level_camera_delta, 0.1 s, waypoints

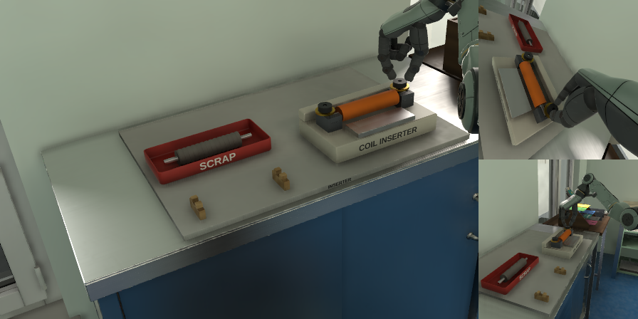R 297 523 1151, 1 100 1, -89 0 47, 5, tips 20 39 149, 21 74 150, 8 53 90, -13 48 80. Camera 644, -5 52 85, 100 9 0

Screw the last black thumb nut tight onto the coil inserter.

R498508500500488501501t500500500i500500501m500499500r500500500
